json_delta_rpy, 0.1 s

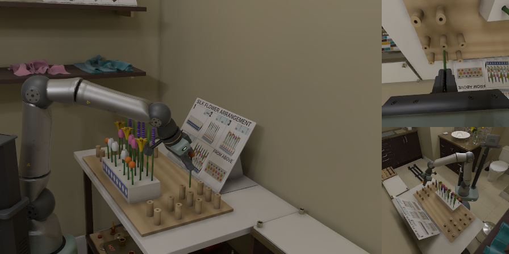R 201 -476 160, 37 -38 -85, 71 70 -1, 4. Camera -920 -733 670, 93 21 -31, 24 -97 4

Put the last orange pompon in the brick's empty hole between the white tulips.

{"arm": {"position": {"x": -4.2, "y": 13.1, "z": 13.0}, "grip": 0.00}}
